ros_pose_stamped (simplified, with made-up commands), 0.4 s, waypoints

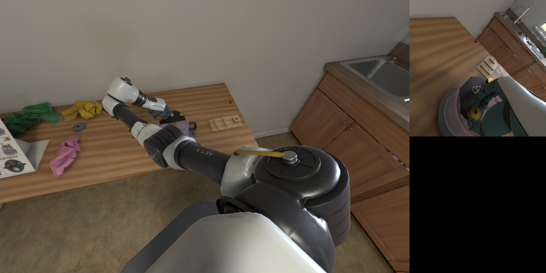R 584 -261 146, -2 1 -100, -32 -95 -1, 18, tips 15 30 124, 24 63 125, 6 62 125, -10 43 56, -22 42 51. Base. Head -43 53. Camera 49 -53 690, 44 -41 -80, -68 -73 0
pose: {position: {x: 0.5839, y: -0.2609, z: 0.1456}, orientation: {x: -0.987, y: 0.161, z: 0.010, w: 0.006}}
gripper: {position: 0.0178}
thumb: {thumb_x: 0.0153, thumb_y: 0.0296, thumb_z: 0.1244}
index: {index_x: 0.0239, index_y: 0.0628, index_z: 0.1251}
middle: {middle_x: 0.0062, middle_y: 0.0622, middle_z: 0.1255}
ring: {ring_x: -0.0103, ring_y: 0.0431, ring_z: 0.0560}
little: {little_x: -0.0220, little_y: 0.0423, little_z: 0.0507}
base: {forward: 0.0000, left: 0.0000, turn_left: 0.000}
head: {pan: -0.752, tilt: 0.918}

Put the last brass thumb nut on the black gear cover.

pose: {position: {x: 0.5823, y: -0.2612, z: 0.1459}, orientation: {x: -0.981, y: -0.191, z: 0.009, w: 0.011}}
gripper: {position: 0.0247}
thumb: {thumb_x: 0.0153, thumb_y: 0.0258, thumb_z: 0.1245}
index: {index_x: 0.0243, index_y: 0.0664, index_z: 0.1252}
middle: {middle_x: 0.0062, middle_y: 0.0665, middle_z: 0.1252}
ring: {ring_x: -0.0106, ring_y: 0.0426, ring_z: 0.0558}
little: {little_x: -0.0215, little_y: 0.0418, little_z: 0.0510}
base: {forward: 0.0002, left: 0.0000, turn_left: 0.000}
head: {pan: -0.749, tilt: 0.919}
